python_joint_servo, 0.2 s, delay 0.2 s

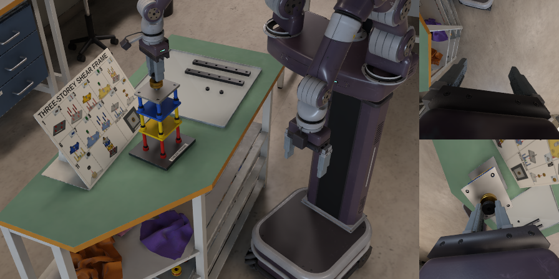R joints 23 41 -4 98 0 44 165, 471 -360 1090, 1 -1 -100, -12 -99 0, 28. L joints 4 30 11 102 0 38 -4, 462 214 1075, 0 0 -100, 0 100 0, 94. Torso joints 832. Base. Camera 1354 778 2031, -53 -55 -65, -70 71 -2
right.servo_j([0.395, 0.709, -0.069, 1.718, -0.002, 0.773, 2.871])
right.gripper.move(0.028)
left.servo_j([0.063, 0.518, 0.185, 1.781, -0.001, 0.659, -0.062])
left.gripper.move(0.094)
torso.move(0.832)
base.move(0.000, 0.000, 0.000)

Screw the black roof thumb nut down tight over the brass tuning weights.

right.servo_j([0.396, 0.707, -0.061, 1.717, 0.001, 0.772, 2.580])
right.gripper.move(0.041)
left.servo_j([0.063, 0.516, 0.185, 1.782, -0.001, 0.659, -0.062])
